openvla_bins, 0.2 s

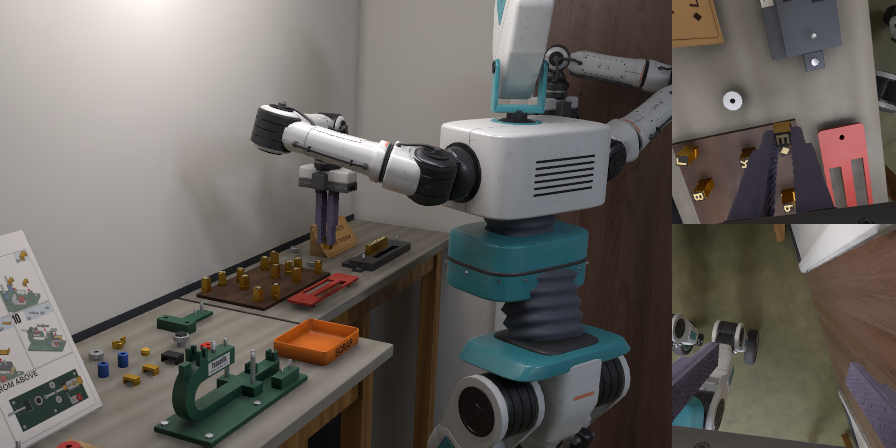R 519 -144 2252, -2 97 24, 82 -12 56, 128. L -22 34 2122, -3 97 24, 86 14 -50, 14. Base. Camera 632, 2 -97 -24

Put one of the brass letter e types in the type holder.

128 128 128 128 128 128 255 158 121 159 128 123 127 0 128 128 128
